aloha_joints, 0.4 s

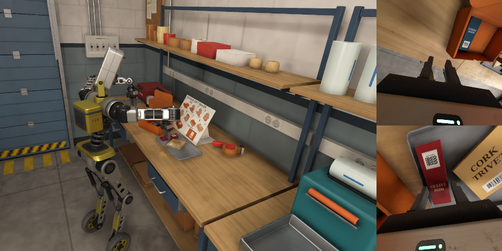R joints 93 46 -111 106 -98 69 -103, 448 -200 29, 11 -1 -99, -27 -96 -2, 55. L joints 101 54 -96 97 -72 81 -138, 461 215 163, 0 -26 -97, 0 -97 26, 30. Torso joints 446. Base. Camera -782 -1397 890, 71 57 -41, 65 -76 7
[1.757, 0.942, -1.679, 1.699, -1.263, 1.421, -2.401, 0.27, 1.632, 0.806, -1.932, 1.842, -1.718, 1.208, -1.794, 0.50, 0.446, 0.000, 0.000, 0.000]

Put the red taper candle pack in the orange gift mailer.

[1.758, 0.942, -1.678, 1.699, -1.263, 1.422, -2.401, 0.27, 1.641, 0.804, -1.933, 1.845, -1.714, 1.232, -1.791, 0.50, 0.446, 0.000, 0.000, 0.000]
